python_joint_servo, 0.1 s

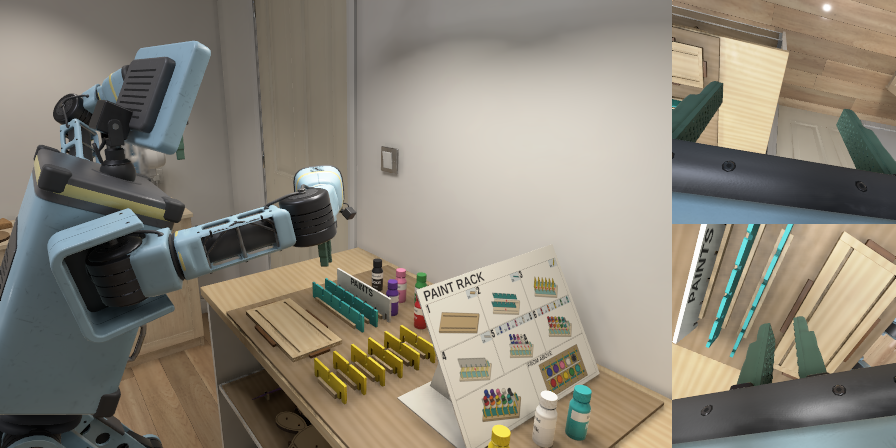R joints 126 19 -97 81 -83 91 -70, 562 -91 185, 5 -8 -100, -76 -65 2, 20. L joints 22 127 45 113 -38 105 -133, 303 309 445, 0 0 -100, 0 100 0, 110. Torso joints 423. Base. Camera -34 -1067 651, 52 80 -30, 84 -55 -1
right.servo_j([2.201, 0.324, -1.695, 1.406, -1.457, 1.588, -1.215])
right.gripper.move(0.020)
left.servo_j([0.393, 2.210, 0.783, 1.970, -0.668, 1.835, -2.330])
left.gripper.move(0.110)
torso.move(0.423)
base.move(0.000, 0.000, 0.000)

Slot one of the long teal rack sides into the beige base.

right.servo_j([2.166, 0.306, -1.706, 1.358, -1.464, 1.561, -1.079])
